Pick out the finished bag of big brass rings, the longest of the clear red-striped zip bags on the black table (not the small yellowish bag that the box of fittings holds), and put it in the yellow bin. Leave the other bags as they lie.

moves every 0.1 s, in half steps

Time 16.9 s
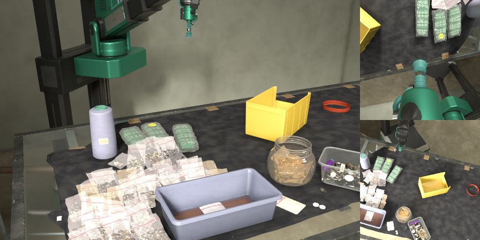C522 R505552560497600492407494463040e494512583

hold
R498502498496500497500
R497506493491502494500
R491516484480506486500
R485526474468508477500
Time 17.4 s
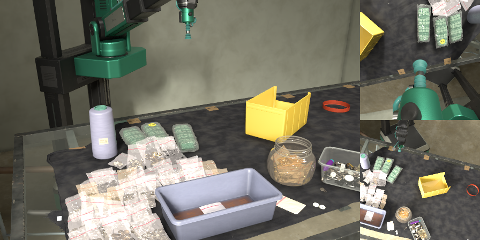C522 R503554557503598482406497466040e491513585

R477542461459510469500
R472556449458512467500
R466572436458514467500
R461578429463514470500
R458584426470514476500
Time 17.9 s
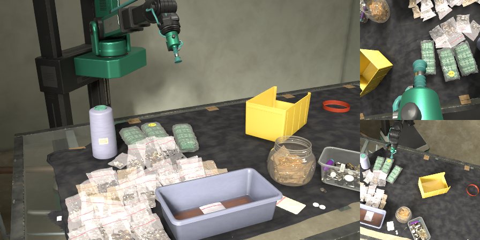C522 R494571542524582447404512476040e474534590

R458590426477512481500
R459590430484510489500
R459590432489510494500
R460590435493510494500
R465584442496508497500
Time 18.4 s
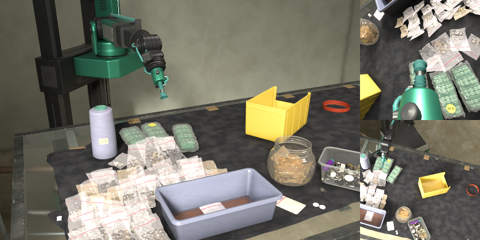C522 R483595524525573436403518483040e463558580

R472566458498506500500
R481548472498504500500
R491526486
R497510493500502500500
hold
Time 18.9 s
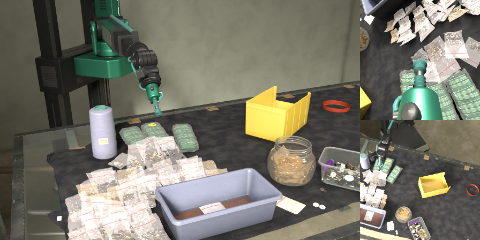C522 R480603519523572434403518485040e460568574

hold
hold
R499502494507500504500
R499508485517500508500
R497520473534500513500
R497532465548502516500
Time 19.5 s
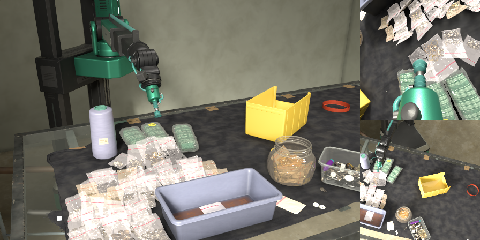C522 R479605516520581444402515488040e462566567

R499546457557502520500
R497564456561502523500
R498584461557502522500
R499596467551502521500
R498586479536502513500
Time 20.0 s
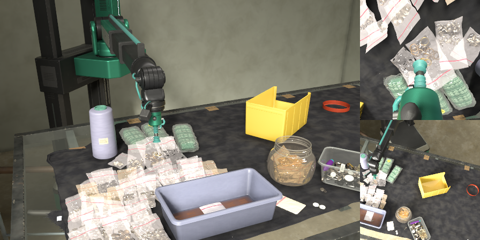C522 R478624506503600491400503494040e469575534

R498568489519502508500
R498540500507500504500
R500520500
hold
R500504500
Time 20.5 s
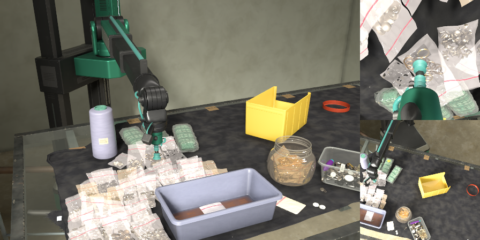C522 R478634504500600500400500495040e471584528

hold
hold
R502500498500500500460
R502502498
R502506498
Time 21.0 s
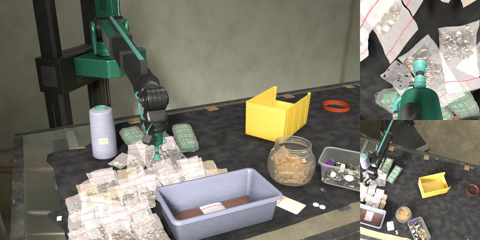C522 R478635504500600500400500495040e471584528

R500510500
R500510500
R500510500
R500500500
hold
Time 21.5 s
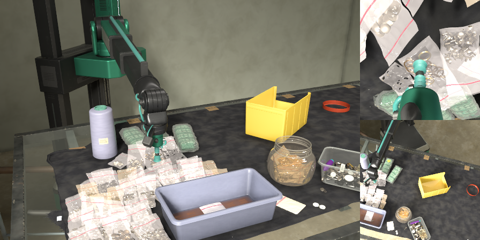C522 R478636504500600500400500495000e471585528

hold
hold
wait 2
R500496500
R500490500
R500476500
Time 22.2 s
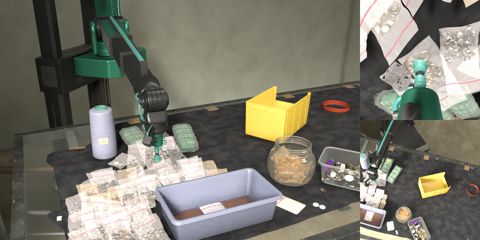C522 R478635504500600500400500495000e471584528

R502464500
R507446504
R513434507
R518430510
R522436511
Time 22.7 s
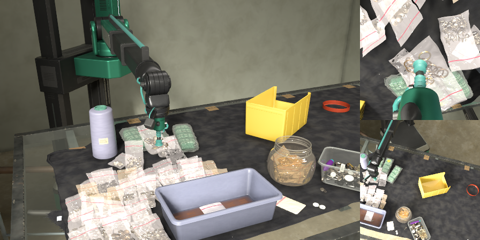C522 R481621505500600500400500495000e473572529

R519452508
R511470506
R505486503
hold
hold
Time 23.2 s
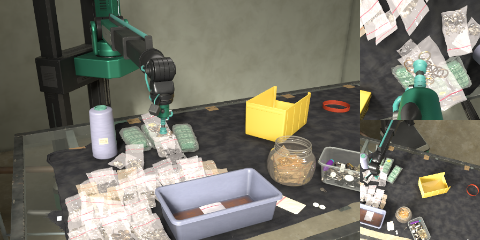C522 R484614507500600500400500495000e476566530

hold
R506488501491502494500
R513476505482504490500
R524460513467508483500
R539448518456514477500
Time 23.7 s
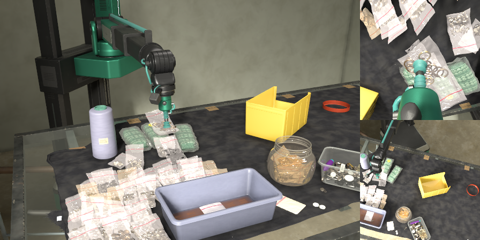C522 R488608508508598483400508499000e475562537

R556438528451518470500
R571436533452522464500
R587436542456524456500
R600438549462524454500
R606448552474524456500
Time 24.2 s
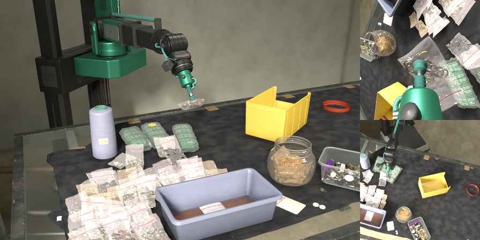C522 R509592518530577444410542510000e482556565

R611458555486524456500
R614468560500522459500
R618476563510520461500
R617484565517520465500
R615492566522520470500
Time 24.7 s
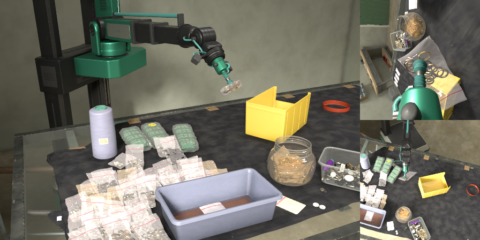C522 R540585533543567439434569529000e503555582

R615498568528520475500
R612504570531520480500
R614512572534524493500
R610520571535526507500
R601526565534526523500
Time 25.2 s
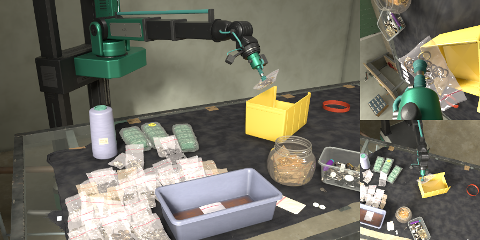C522 R570588551536580451448560561000e532552592

R586528558532522533500
R563522543524516531500
R538514526516510524500
R516506511507504514500
R504502503501502504500
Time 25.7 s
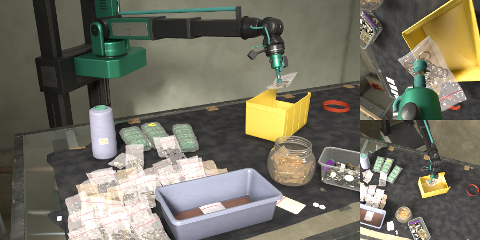C522 R582592559513592462445538575000e557550593

hold
hold
R505506505502500509500
R512518511506500520500
R521544519512502533500
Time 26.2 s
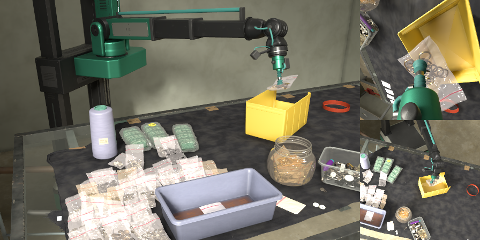C522 R584595560505594465443531576000e560551593

R522574523514504544500
R517604518511504537500
R507620507506502522500
R501622504
R500604500502500502500
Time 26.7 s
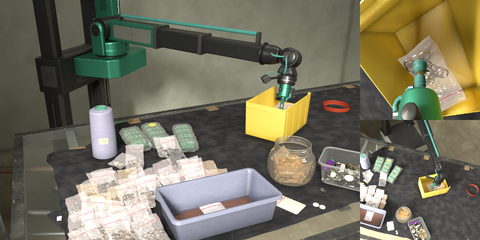C522 R587623564483595472439512579000e575574592

R500578500
R500552500
R500530500
R500516500
R500508500
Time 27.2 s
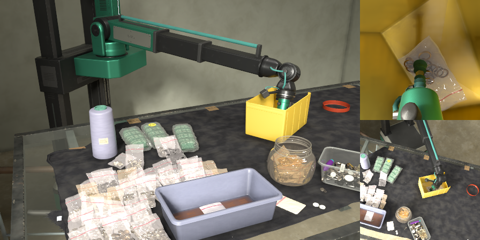C522 R587634563483595473440512579000e575585592

hold
hold
R500500500500500500530
hold
hold
